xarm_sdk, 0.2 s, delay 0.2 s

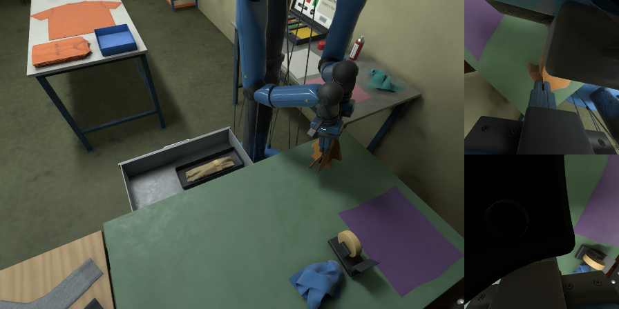R 445 -74 337, 21 12 -97, 84 49 24, 6. L 392 16 347, 28 0 -96, -82 -52 -24, 2. Base. Camera 813 -635 1007, -56 28 -78, 43 90 2
right.set_servo_cartesian([444.8, -74.2, 336.7, 165.9, -0.1, 120.3])
right.set_gripper_position(54)
left.set_servo_cartesian([391.9, 15.7, 347.2, -165.9, -8.2, -59.7])
left.set_gripper_position(20)
base.move(0.0, 0.0, 0.0)

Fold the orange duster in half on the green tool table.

right.set_servo_cartesian([423.7, -70.0, 345.9, 163.4, -0.3, 111.3])
right.set_gripper_position(0)
left.set_servo_cartesian([385.2, 26.7, 355.3, -163.2, -7.7, -68.6])
left.set_gripper_position(38)
base.move(0.1, 0.0, 0.0)
